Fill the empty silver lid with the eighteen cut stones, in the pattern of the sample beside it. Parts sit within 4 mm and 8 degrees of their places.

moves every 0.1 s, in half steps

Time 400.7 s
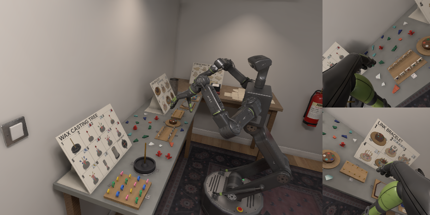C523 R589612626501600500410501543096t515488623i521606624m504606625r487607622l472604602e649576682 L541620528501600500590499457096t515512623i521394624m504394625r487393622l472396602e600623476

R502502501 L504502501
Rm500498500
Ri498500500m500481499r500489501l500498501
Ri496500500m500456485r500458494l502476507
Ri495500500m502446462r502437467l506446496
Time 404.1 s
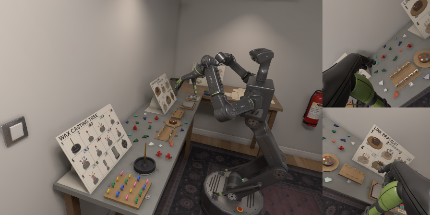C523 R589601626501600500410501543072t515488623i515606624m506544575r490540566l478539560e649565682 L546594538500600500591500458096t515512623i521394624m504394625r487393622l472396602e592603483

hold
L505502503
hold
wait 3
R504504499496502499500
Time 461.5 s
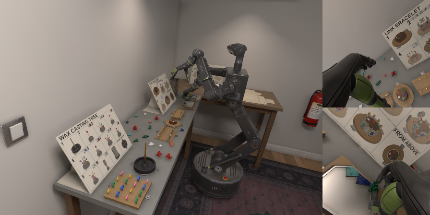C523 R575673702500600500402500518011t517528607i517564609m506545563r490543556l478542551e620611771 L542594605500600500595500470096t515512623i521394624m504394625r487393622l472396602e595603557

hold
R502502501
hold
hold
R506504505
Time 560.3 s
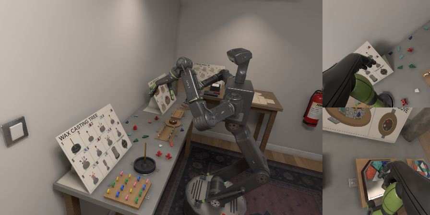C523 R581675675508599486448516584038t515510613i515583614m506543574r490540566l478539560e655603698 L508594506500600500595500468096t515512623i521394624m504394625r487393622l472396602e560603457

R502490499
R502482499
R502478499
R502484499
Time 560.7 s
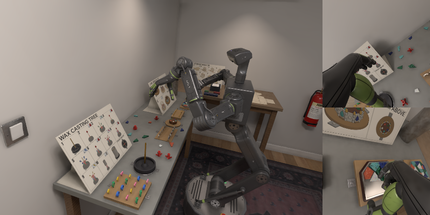C523 R581670675508599486448516584037t515510613i515583615m506543574r490540566l478539560e656602698 L508594506500600500595500468096t515512623i521394624m504394625r487393622l472396602e560603457

hold
hold
hold
R498496507500508500500
R494492516500518500500
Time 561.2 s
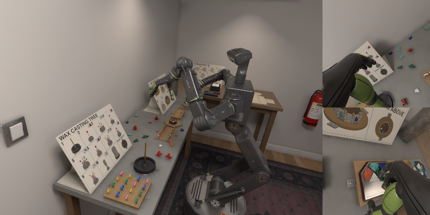C523 R581670675508599486450516585037t515510613i515583615m506543574r490540566l478539560e656602698 L508594506500600500595500468096t515512623i521394624m504394625r487393622l472396602e560603457

R492494529500532500500
R487498541500544500500
R483500551500554500500
R482502553500560500500
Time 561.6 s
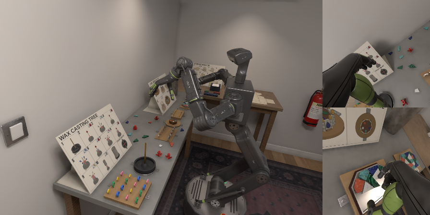C523 R578669684503599484479516597037t515510613i515583615m506543574r490540566l478539560e650601698 L508594506500600500595500468096t515512623i521394624m504394625r487393622l472396602e560603457

R483504551500556500500
R487504543500548500500e466490497
R492506529500536500500
R495508518500524500500
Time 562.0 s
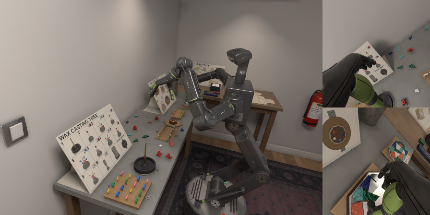C523 R574669694497599484515516597037t515510613i515583615m506543574r490540566l478539560e643600698 L508594506500600500595500468096t515512623i521394624m504394625r487393622l472396602e560603457

R500508508502512499500
hold
hold
hold
R502504499
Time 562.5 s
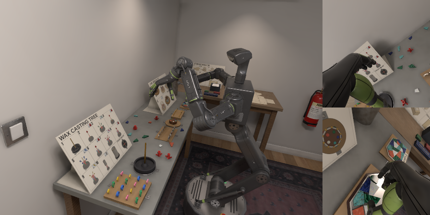C523 R574670695497599485521515597037t515510613i515583615m506543574r490540566l478539560e642601697 L508594506500600500595500468096t515512623i521394624m504394625r487393622l472396602e560603457

R504508499
R504512501
R507512502
R507512502
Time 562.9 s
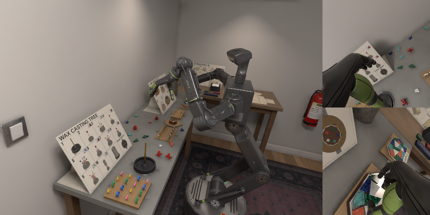C523 R574672695497599485521515597037t515510613i515583615m506543574r490540566l478539560e642601698 L508594506500600500595500468096t515512623i521394624m504394625r487393622l472396602e560603457

R504512501
R502512499
R502510499
R502512499
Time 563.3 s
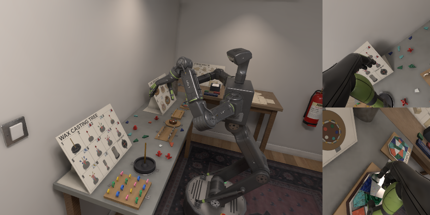C523 R575674695497599485520515597037t515510613i515583615m506543574r490540566l478539560e642602698 L508594506500600500595500468096t515512623i521394624m504394625r487393622l472396602e560603457

R502512499
R502510499
R502500499
Ri501501501
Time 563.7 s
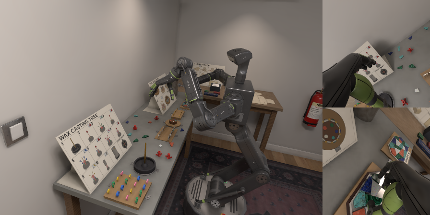C523 R575675695497599485521515597037t515510613i515583614m506543574r490540566l478539560e642602698 L508594506500600500595500468096t515512623i521394624m504394625r487393622l472396602e560603457

hold
hold
hold
hold
R502504499498500501500
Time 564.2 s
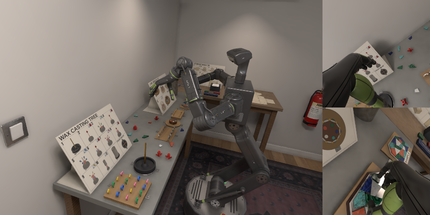C523 R575675695497599485521515597038t515510613i515583615m506543574r490540566l478539560e642602698 L508594506500600500595500468096t515512623i521394624m504394625r487393622l472396602e560603457

R502506499i499500499
hold
R499504498i499500500
hold
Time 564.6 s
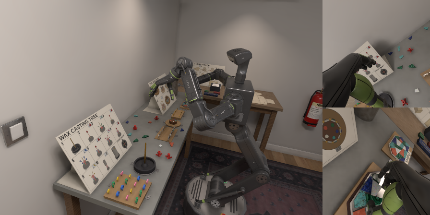C523 R574675695497599485521516597038t515510613i514583614m506543574r490540566l478539560e642602698 L508594506500600500595500468096t515512623i521394624m504394625r487393622l472396602e560603457

R497504497i500500501
R496504495
R496504495
R494504495
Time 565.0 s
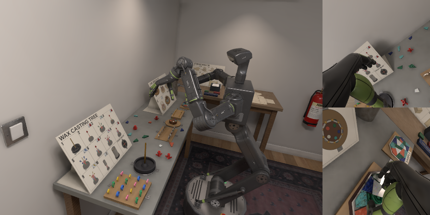C523 R574675694497599485521516597038t515510613i514583614m506543574r490540566l478539560e641602697 L508594506500600500595500468096t515512623i521394624m504394625r487393622l472396602e560603457

R494504495i501500501
R495502497
R497502497
R497504497
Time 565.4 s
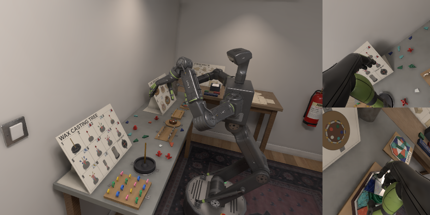C523 R572675694497599485521516597038t515510613i515583615m506543574r490540566l478539560e639602697 L508594506500600500595500468096t515512623i521394624m504394625r487393622l472396602e560603457

hold
hold
R502496499
R502490499
R502482499499500502500
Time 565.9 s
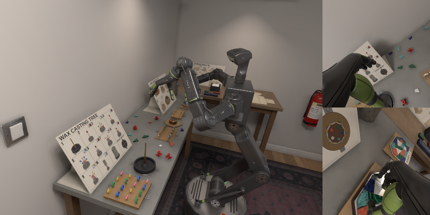C523 R572674694497599484521516597038t515510613i515583615m506543574r490540566l478539560e639602697 L508594506500600500595500468096t515512623i521394624m504394625r487393622l472396602e560603457

R502478499
R502484499i500500499
hold
hold
